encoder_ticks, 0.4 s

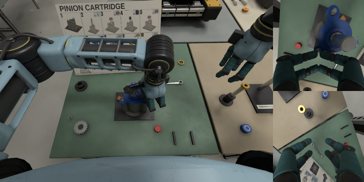R joints 93 78 -76 126 101 -103 -100, 371 -295 217, 1 1 -100, -86 51 0, 34, tips 19 -25 131, 19 25 131, -19 25 131, -19 -25 131. L joints 82 8 -88 106 -97 93 115, 334 -60 105, 0 0 -100, 95 31 0, 3, tips 19 10 109, 19 -10 109, -19 -6 109, -19 6 109. Torso joints 663. Base. Camera 119 -4 546, 49 -1 -87, -3 -100 0
3108,2936,1183,3478,3192,876,908,34,19,-25,131,19,25,131,-19,25,131,-19,-25,131,2981,2139,1049,3250,939,3109,3360,3,19,10,109,19,-10,109,-19,-6,109,-19,6,109,663,0,0,2048

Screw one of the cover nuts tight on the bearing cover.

3108,2934,1183,3476,3192,876,908,33,19,-25,131,19,25,131,-19,25,131,-19,-24,131,3002,2146,1027,3294,953,3089,2767,0,19,-3,98,19,9,92,-19,9,93,-19,-8,93,663,0,0,2048
